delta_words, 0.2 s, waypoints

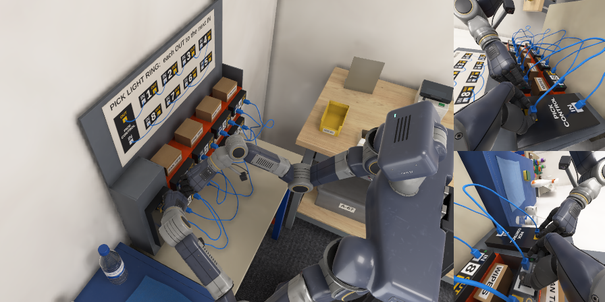R -133 1010 711, -65 71 29, -44 -3 -90, 22, tips 15 21 124, 15 73 126, 6 43 74, -10 40 66, -21 39 60. L -187 1004 611, -58 75 31, -43 4 -90, 2, tips 16 -37 123, 15 -61 125, 7 -45 63, -10 -43 55, -22 -42 50. Base. Camera 1280, 1 76 65, 100 -1 0

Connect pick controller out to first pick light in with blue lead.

R right 7 up 7 near 3 open 1t500500500i500500500m500500500r500500499l499500499 L right 2 near 1 tipaway 0 close 1t501492497i502508497m500500500r499500499l500500500
